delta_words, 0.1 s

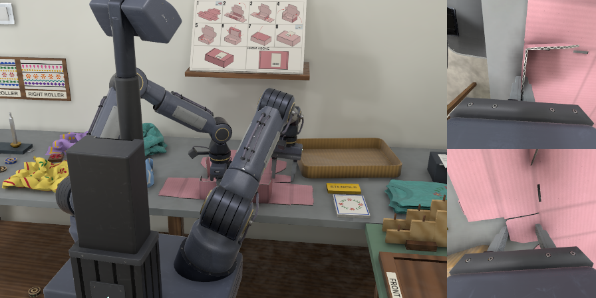R 206 783 1598, -6 100 -7, -97 -4 23, 57. L -16 773 1450, 1 100 2, 14 -2 99, 3. Base. Camera 801, 0 39 92, 100 1 0

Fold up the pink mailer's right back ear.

R left 6 up 2 tipnear 2 ccw 5 tipleft 2 close 1 L left 2 down 17 tipnear 1 close 2 B500500500
